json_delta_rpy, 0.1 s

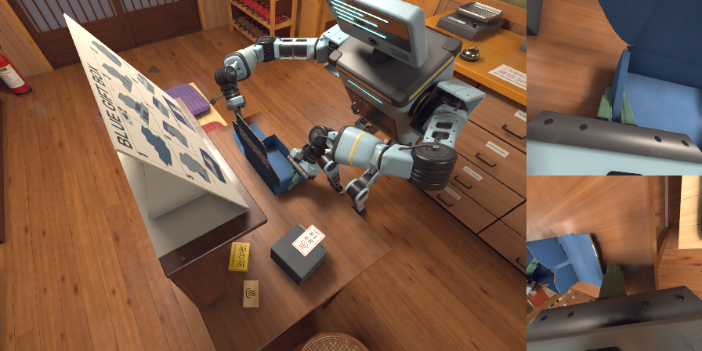R 572 -273 19, 1 55 -84, -3 -84 -55, 0. L 594 98 25, 58 -1 -81, -2 -100 0, 9. Base. Camera 961 512 784, -33 -52 -79, -84 54 -1

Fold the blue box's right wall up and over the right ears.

{"right": {"position": {"x": 1.3, "y": 3.4, "z": -1.2}, "rotation": {"roll": 1.5, "pitch": -0.2, "yaw": 0.0}}, "left": {"grip": 0.05}}
